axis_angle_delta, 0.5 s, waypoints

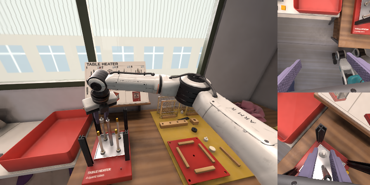R 594 14 202, 39 12 -91, 31 -95 1, 33. L 380 330 394, 0 0 -100, 0 -100 0, 128. Base. Head -21 24. Camera 157 -32 529, 86 -32 -40, -35 -94 0

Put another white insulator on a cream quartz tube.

right position: -0.3 -6.0 5.0; rotation: 0.00 -0.01 -1.00 6.9
left position: 0.0 0.0 0.0
base: 0.0 0.0 0.0
